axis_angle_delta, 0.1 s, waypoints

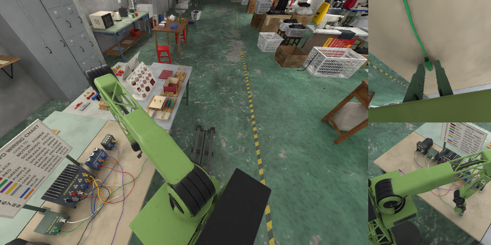R 585 -162 10, 13 -32 -94, 92 39 -1, 24. Base. Camera -11 133 1062, 40 -52 -75, -79 -61 0

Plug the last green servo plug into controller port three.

position: 0.0 -0.1 -0.6; rotation: 0.23 -0.41 0.88 0.1
base: 0.0 0.0 0.0
